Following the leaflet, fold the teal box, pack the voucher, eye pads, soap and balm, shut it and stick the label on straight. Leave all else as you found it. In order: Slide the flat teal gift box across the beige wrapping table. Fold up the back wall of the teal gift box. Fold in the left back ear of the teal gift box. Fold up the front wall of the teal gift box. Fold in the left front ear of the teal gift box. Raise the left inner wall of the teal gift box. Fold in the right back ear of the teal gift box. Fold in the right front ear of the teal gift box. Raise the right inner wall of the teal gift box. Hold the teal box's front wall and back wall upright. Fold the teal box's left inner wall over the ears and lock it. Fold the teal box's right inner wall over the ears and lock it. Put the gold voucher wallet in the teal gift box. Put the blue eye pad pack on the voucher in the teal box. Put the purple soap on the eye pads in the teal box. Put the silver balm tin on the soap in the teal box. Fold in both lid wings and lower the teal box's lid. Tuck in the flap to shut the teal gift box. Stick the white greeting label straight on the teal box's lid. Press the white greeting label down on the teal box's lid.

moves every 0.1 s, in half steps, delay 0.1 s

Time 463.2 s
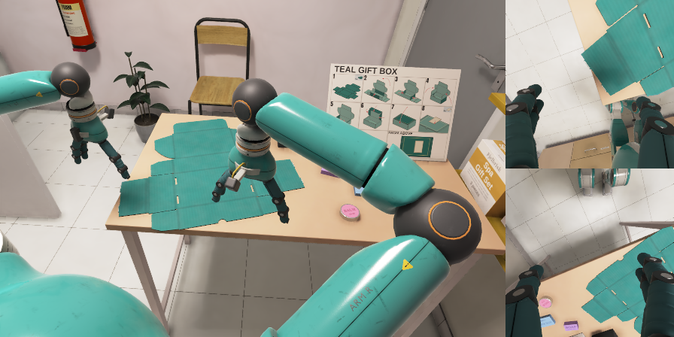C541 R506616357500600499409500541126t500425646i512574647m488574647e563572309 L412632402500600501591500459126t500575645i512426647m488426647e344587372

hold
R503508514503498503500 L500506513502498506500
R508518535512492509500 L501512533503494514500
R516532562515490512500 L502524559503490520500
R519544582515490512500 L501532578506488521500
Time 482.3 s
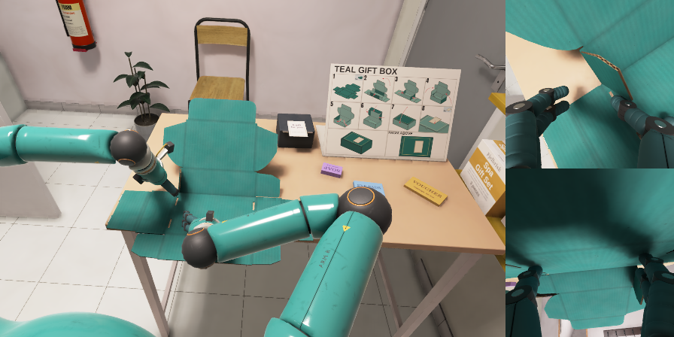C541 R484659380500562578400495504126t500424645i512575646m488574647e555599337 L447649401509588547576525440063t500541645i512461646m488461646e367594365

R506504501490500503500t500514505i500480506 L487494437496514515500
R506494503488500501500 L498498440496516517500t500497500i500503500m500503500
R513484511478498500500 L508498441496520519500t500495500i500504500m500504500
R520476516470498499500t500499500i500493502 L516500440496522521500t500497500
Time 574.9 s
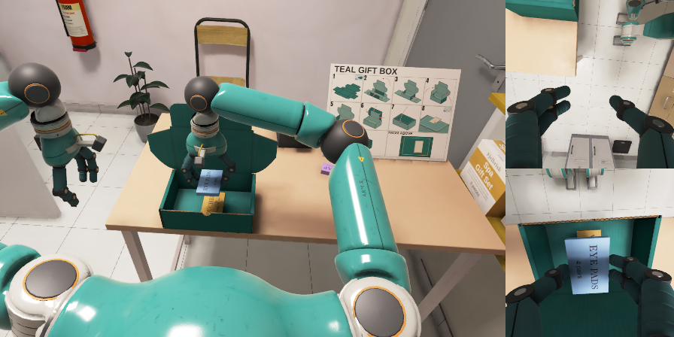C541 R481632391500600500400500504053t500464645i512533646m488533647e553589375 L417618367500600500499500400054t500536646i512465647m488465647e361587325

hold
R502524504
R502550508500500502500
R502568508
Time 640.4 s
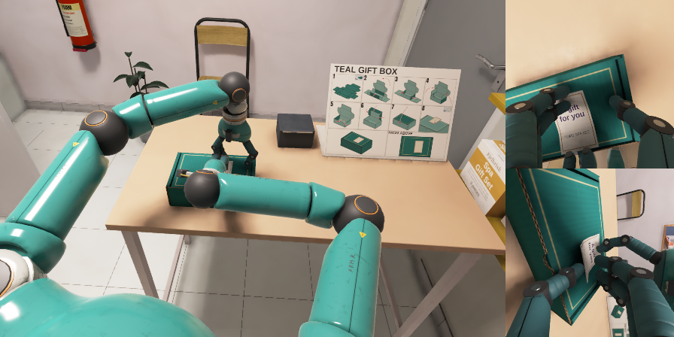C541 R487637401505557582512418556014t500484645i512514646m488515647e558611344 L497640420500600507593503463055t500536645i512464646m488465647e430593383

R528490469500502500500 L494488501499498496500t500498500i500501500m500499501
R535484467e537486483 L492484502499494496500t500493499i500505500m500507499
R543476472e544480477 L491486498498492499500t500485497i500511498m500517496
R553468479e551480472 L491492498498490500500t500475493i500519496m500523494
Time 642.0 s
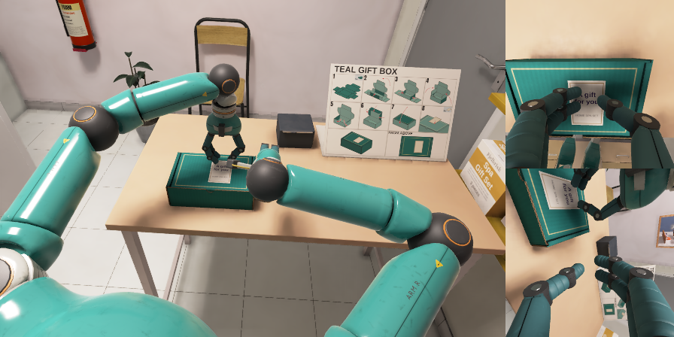C541 R516620392505557582512418556014t500484645i512514646m488515647e584602325 L488637419497600501600504493021t500519645i512481646m488480647e425591383

L493516497498492500500t500497499i500502499m500502499
L496530499t500491497i500507498m500507498
L498530500t500499500i500501500m500502500
Lt500502501i500500501
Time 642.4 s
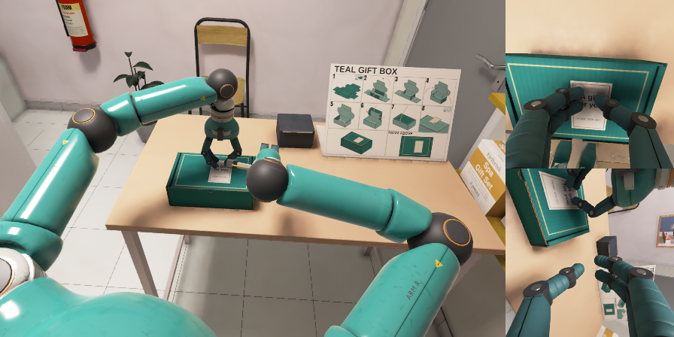C541 R516620391505557582512418556014t500484645i512514646m488515647e584602325 L488640418497600500600503497010t500513644i512485645m488485646e424593384

L498504500t500505502
L498488500t500506502
L502478491t500506502i500498501
L507476478t500502501
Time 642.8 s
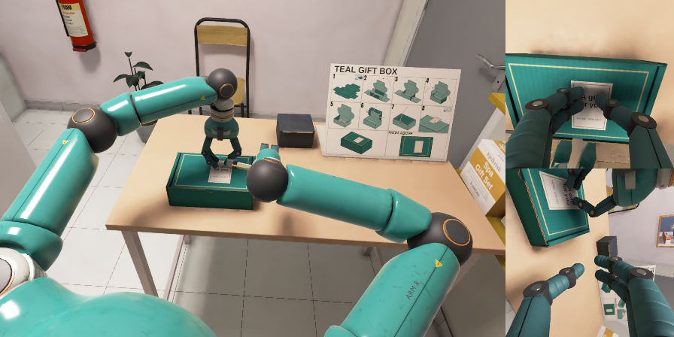C541 R516620392505557582512418556014t500484645i512514646m488515647e584602326 L488638418497600500600504497017t500518646i512484647m488484647e424592383

L509488469
L511504467t500499500
L508520473
L503532487
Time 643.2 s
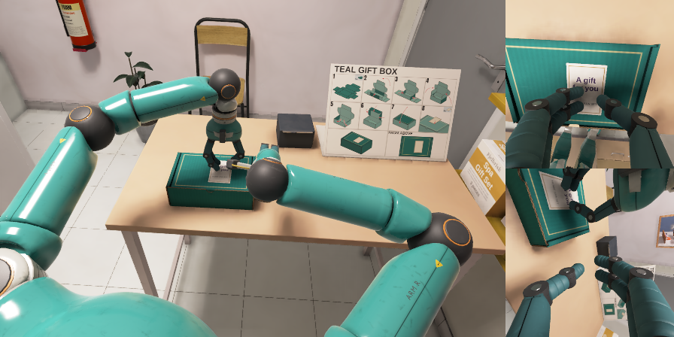C541 R516620392505557582512418556014t500484645i512514646m488515647e584602326 L490638411496600500600504497017t500518646i512484647m488484647e423592383

L501528498t500499500
L500516500
L498506500i500501500
L496492501
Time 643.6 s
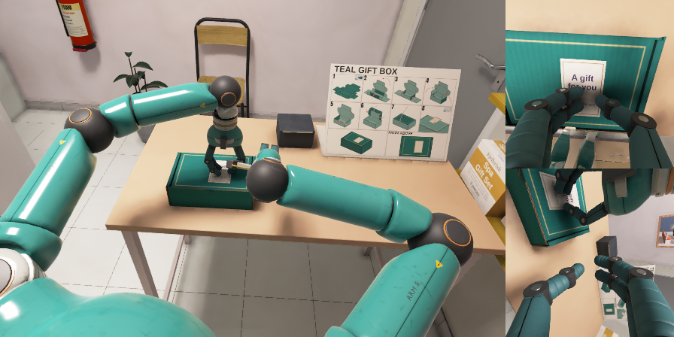C541 R516620391505557582512418556014t500484645i512514646m488515647e584602325 L490640411497600501600503497016t500516645i512484647m488484647e422593384

L495480495
L492476485
L489488478e483484498
L488504476
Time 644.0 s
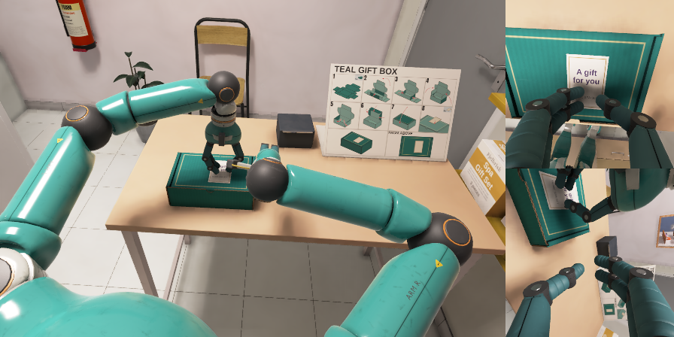C541 R516620391505557582512418556014t500484645i512514646m488515647e584602326 L488637408496600500600504497016t500517646i512484647m488484647e420591383

L490518482
L496530491
L500528498
L500516500
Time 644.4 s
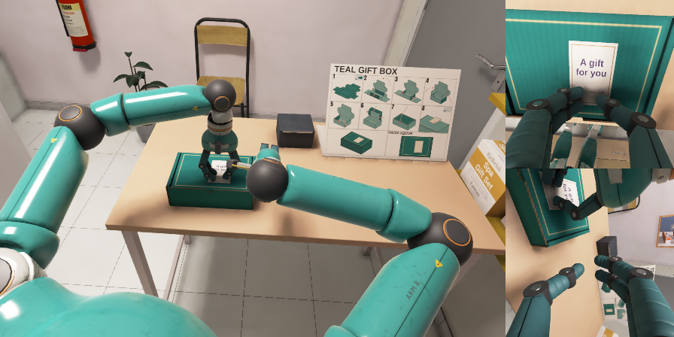C541 R516620391505557582512418556014t500484645i512514646m488515647e584602325 L488641405497600501600503497014t500516645i512484647m488484647e418592384

L498506500
L498490500t500502501
L496474501i500499500
L492460500t500501500
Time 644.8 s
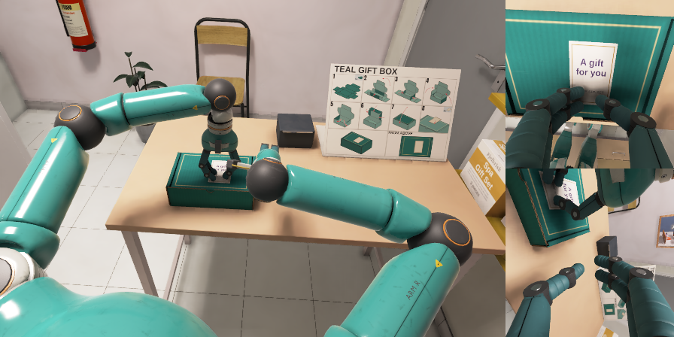C541 R516620392505557582512418556014t500484645i512514646m488515647e584602326 L487638406497600500600503497016t500517646i512484647m488484647e418591383

L477456499499500496500
L461456501500500490500
L443456501499500488500
L432454499499500486500
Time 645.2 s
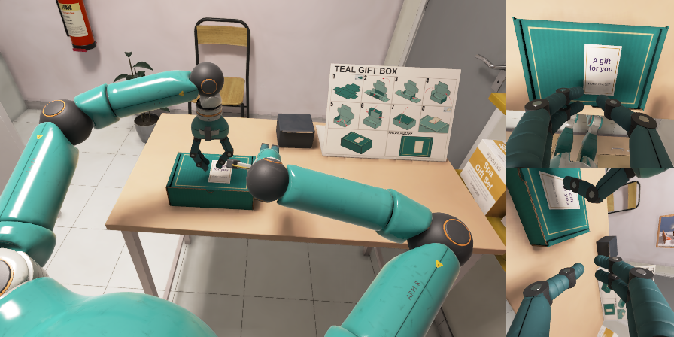C541 R516620392505557582512418556014t500484645i512514646m488515647e584602325 L479629406503600500600497497017t500518646i512484647m488484647e408587382

L428454498499500486500
L428454500500500484500
L445464501499500488500
L473482500499500494500
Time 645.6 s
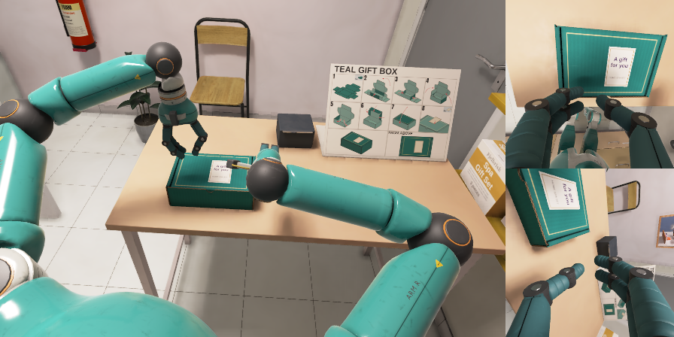C541 R516620392505557582512418556014t500484645i512514646m488515647e584602325 L465619406514599500599486497017t500518646i512484647m488484647e391586378

hold
hold
L500500500
hold
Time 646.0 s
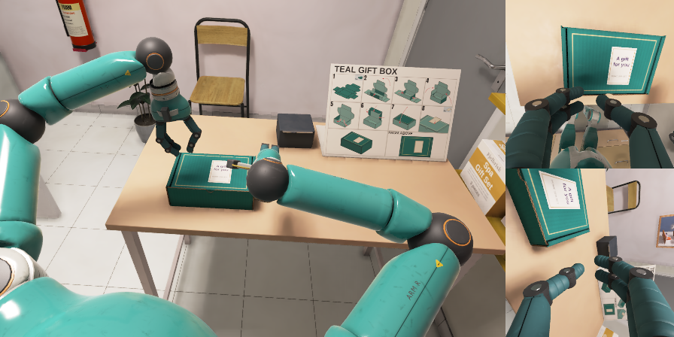C541 R516620392505557582512418556014t500484645i512514646m488515647e584602325 L464619406514599500599486497017t500518646i512484647m488484647e391586378

hold
R500500498
R499498496
hold
R500500500
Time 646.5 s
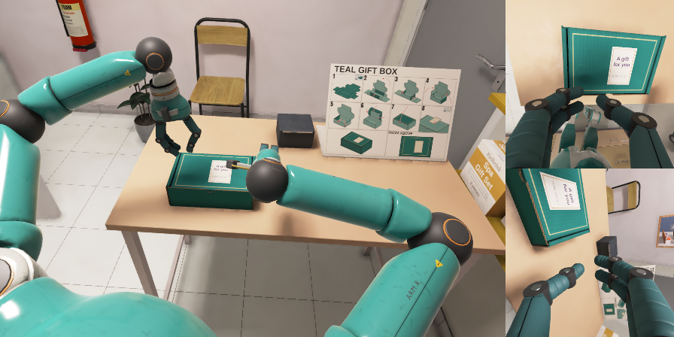C541 R516620391505557582512418556014t500484645i512514646m488515647e584601326 L464619406514599500599486497017t500518646i512484647m488484647e391586378

hold
Rt500496500i500505500m500505500 L500500498t500504500i500496500m500496500
R505496497t500487500i500514500m500513500 L493498496t500512500i500488500m500487500
R511492493t500479500i500521500m500521500 L486494493t500520500i500480500m500479500
R518486488t500475500i500526500m500526500 L474490487t500517500i500482500m500482500
R523480484t500476500i500524500m500525500 L465486482
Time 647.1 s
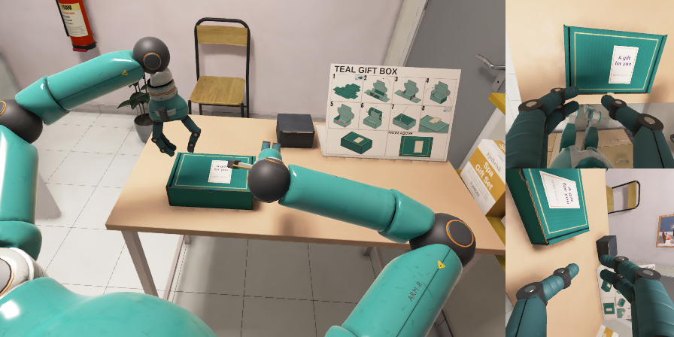C541 R517618390505557582512418556044t500469646i512529646m488529647e586601323 L462618404514599500599486497045t500532646i512470647m488470647e388586377

R528476481 L458482477
R532474480t500492500 L455480474
R532476480 L455480476
R528478481 L458482479
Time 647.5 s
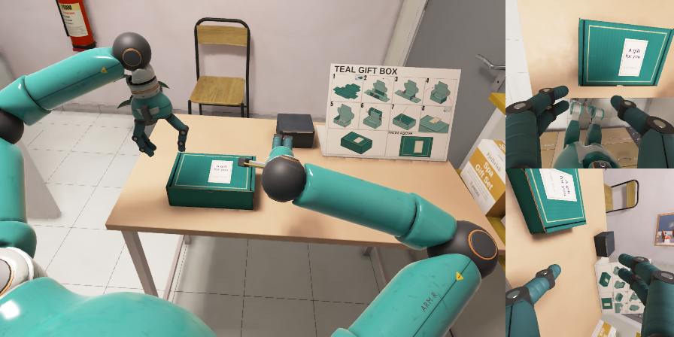C541 R524613386505557582512418556083t500450646i512549646m488549647e591598316 L453614399514599500599486497059t500538646i512462647m488463647e379585373

R521482485i500501500 L467486483
R514488491 L479490489e482492486
R507494496e507492488 L488496494
hold
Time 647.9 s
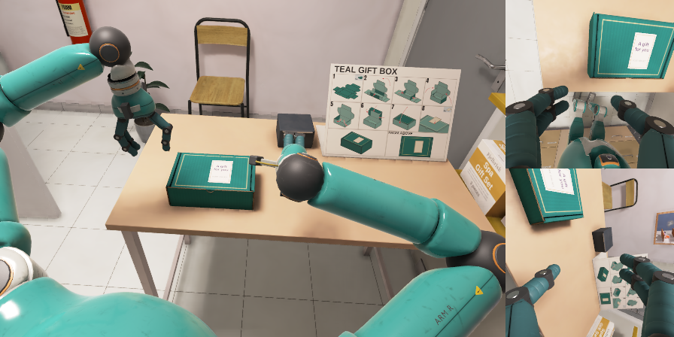C541 R528610383505557582512418556084t500449646i512549646m488550647e594596312 L447611396514599500599486497059t500538646i512462647m488463647e375583370

hold
hold
hold
hold
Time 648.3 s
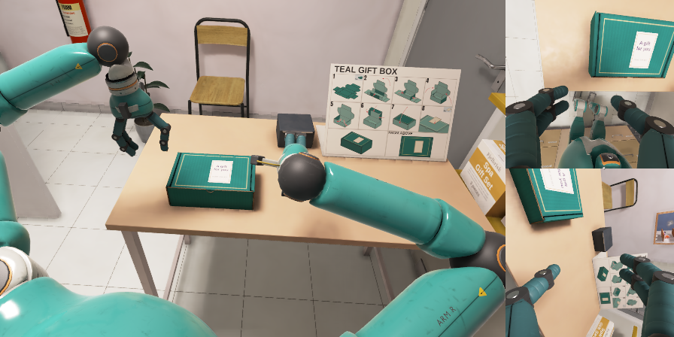C541 R528610383505557582512418556084t500449646i512550646m488550647e594596312 L446611396514599500599486497059t500538646i512462647m488463647e375583369

hold
hold
hold
hold
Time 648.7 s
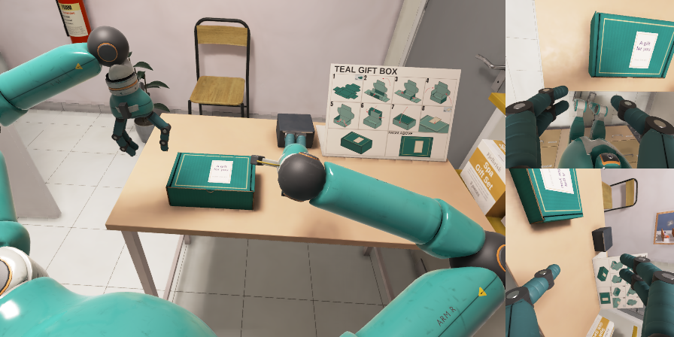C541 R528610383505557582512418556084t500449646i512550646m488550647e594596312 L446611396514599500599486497059t500538646i512462647m488463647e375583370

hold
hold
hold
hold
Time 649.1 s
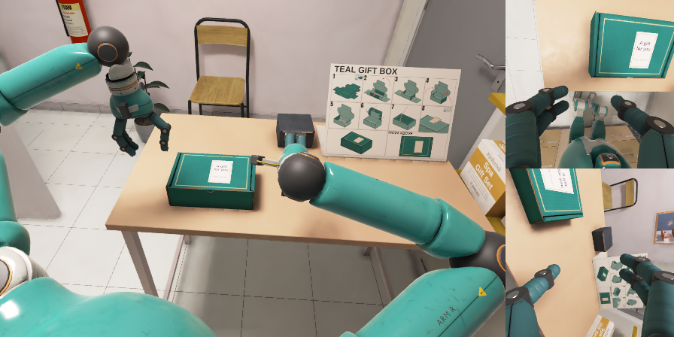C541 R528610383505557582512418556084t500449646i512550646m488550647e594596312 L446611396514599500599486497059t500538646i512462647m488463647e375583370

done
